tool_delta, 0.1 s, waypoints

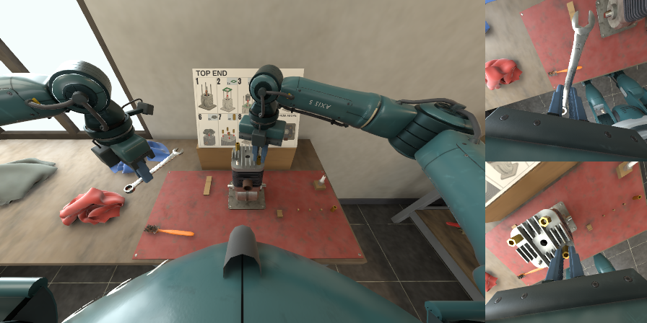R 50 337 345, 0 100 0, 95 0 -30, 12. L -239 305 250, -1 100 1, 85 1 -53, 12. Base. Head 0 46. Camera 592, 0 72 70, 100 0 0

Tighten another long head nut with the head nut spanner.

R500499500501499558488 L500500500500500500488 B500500500 E499499
